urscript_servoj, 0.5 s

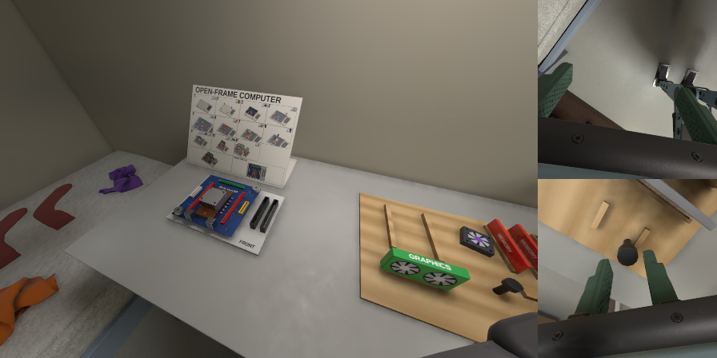R joints 115 99 -80 54 89 -93 -150, 253 -823 82, 0 0 -100, 97 26 0, 34. L joints 126 94 -85 124 -85 98 -150, 358 460 102, -1 0 -100, 0 -100 0, 110. Torso joints 334. Base. Camera 221 -14 442, 74 -13 -66, -17 -99 0
servoj([2.0004, 1.7224, -1.3919, 0.9397, 1.5566, -1.6242, -2.6112]) # right
rq_move(177) # right
servoj([2.1968, 1.6479, -1.4858, 2.1627, -1.4834, 1.7040, -2.6213]) # left
rq_move(0) # left
set_torso([0.334])
set_base([0.000, 0.000, 0.0000])

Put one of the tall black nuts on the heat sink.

servoj([1.9906, 1.7174, -1.4153, 0.9291, 1.5760, -1.5985, -2.6344]) # right
